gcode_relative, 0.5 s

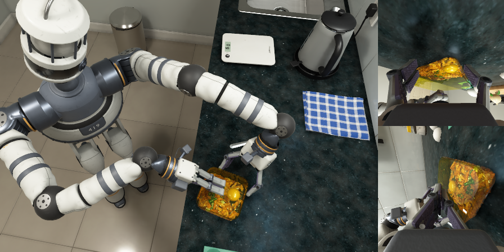R 532 206 982, 68 61 -41, -31 -27 -91, 0. L 535 280 938, 3 -54 -84, 100 5 0, 100. Camera 693 -20 1766, -42 30 -86, 58 81 0

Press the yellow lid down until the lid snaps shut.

T1 G91 G1 X3.3 Y1.6 Z-14.0
T2 G91 G1 X-0.7 Y-2.8 Z-0.4
